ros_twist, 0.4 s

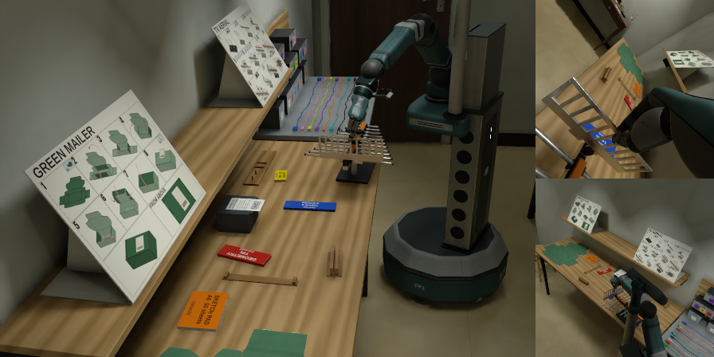R 101 722 226, 23 15 -96, -24 97 10, 0, tips 15 40 124, 16 54 126, 7 45 63. Base. Camera -788 2359 1025, 54 -71 -45, -81 -58 -7

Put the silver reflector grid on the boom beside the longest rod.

twist: {linear: {x: 0.032, y: 0.010, z: -0.008}, angular: {x: 0.00, y: 0.00, z: -0.03}}
gripper: {position: 0.000}
thumb: {thumb_x: 0.000, thumb_y: 0.000, thumb_z: 0.000}
index: {index_x: 0.000, index_y: 0.000, index_z: 0.000}
middle: {middle_x: 0.000, middle_y: 0.000, middle_z: 0.000}
cmd_vel: {linear: {x: 0.000, y: 0.000}, angular: {z: 0.000}}
